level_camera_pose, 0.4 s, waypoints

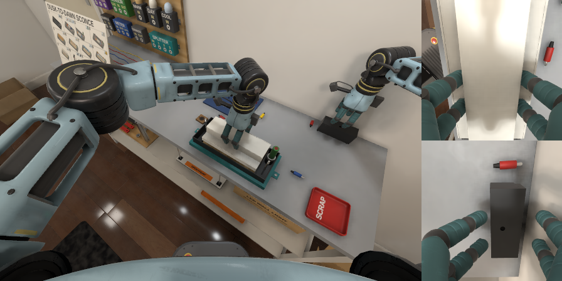R 463 470 412, 4 100 -2, 58 0 82, 52, tips 19 -12 131, 19 56 131, -19 57 131, -19 -12 131. L 86 462 338, 0 100 0, 58 0 82, 52, tips 19 34 131, 19 -34 131, -19 -34 131, -19 34 131. Base. Head 0 55. Camera 1362, 0 82 57, 100 0 0
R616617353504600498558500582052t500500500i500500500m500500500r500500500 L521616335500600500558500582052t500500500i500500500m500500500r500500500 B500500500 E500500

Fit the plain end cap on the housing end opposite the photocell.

R616626353503600497558500582052r500499500 L521615335500600500558500582037t500485497i500524494m500524494r500475494
